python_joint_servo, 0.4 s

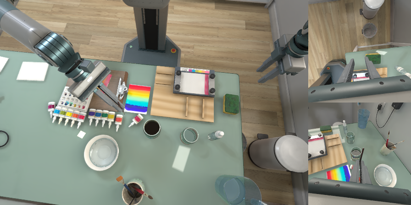R joints 105 31 -98 94 -78 49 1, 712 -4 219, 31 56 -77, 88 -48 1, 5. L joints 132 77 -122 103 -79 97 -64, 496 543 178, 0 0 -100, 100 4 0, 40. Torso joints 555. Base. Camera 863 145 770, -31 -5 -95, -12 99 -1
right.servo_j([1.837, 0.540, -1.708, 1.643, -1.369, 0.861, 0.019])
right.gripper.move(0.005)
left.servo_j([2.308, 1.337, -2.131, 1.794, -1.380, 1.690, -1.113])
left.gripper.move(0.040)
torso.move(0.555)
base.move(0.000, 0.000, 0.000)

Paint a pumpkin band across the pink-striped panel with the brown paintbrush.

right.servo_j([1.867, 0.862, -1.771, 1.925, -1.498, 0.828, 0.169])
right.gripper.move(0.000)
left.servo_j([2.306, 1.339, -2.132, 1.795, -1.383, 1.687, -1.114])
torso.move(0.556)
